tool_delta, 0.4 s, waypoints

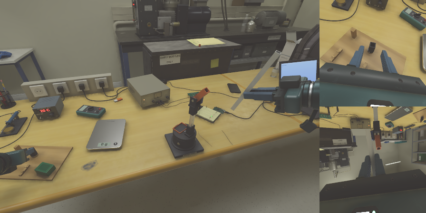R 273 228 402, -65 36 67, -67 13 -73, 12. L -560 508 407, -25 57 78, 95 -1 31, 45. Base. Head 3 34. Camera 1352, 0 56 83, 100 0 0

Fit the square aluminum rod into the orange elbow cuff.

R432521533506462516488 L500500500
